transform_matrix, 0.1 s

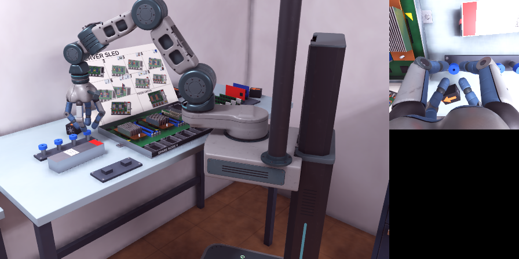R 628 91 68, 1 0 -100, 94 34 0, 37, tips 0 -28 157, 28 0 157, 0 28 157, -28 0 157. Base. Camera -149 1161 584, 30 -87 -39, -95 -32 0
matrix: -0.337 0.941 0.006 0.628 0.941 0.337 -0.001 0.091 -0.003 0.005 -1.000 0.068; gripper: 0.037; thumb: 0.000 -0.028 0.157; index: 0.028 0.000 0.157; middle: 0.000 0.028 0.157; ring: -0.028 0.000 0.157
base: 0.000 0.000 0.000

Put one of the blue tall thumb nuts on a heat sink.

matrix: -0.337 0.941 0.006 0.627 0.941 0.337 -0.001 0.090 -0.003 0.005 -1.000 0.061; gripper: 0.038; ring: -0.029 0.000 0.157
